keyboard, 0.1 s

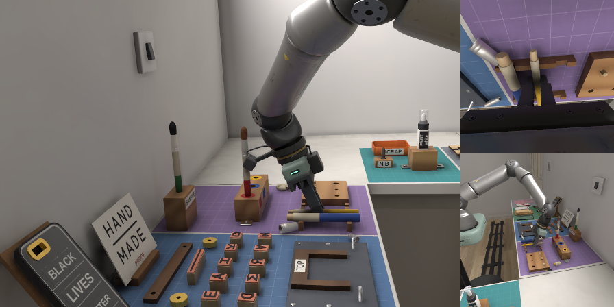R 152 355 876, 37 93 -7, 19 0 98, 10. Base. Camera 374, -2 25 97, 100 7 0

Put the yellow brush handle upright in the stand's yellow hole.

> x9
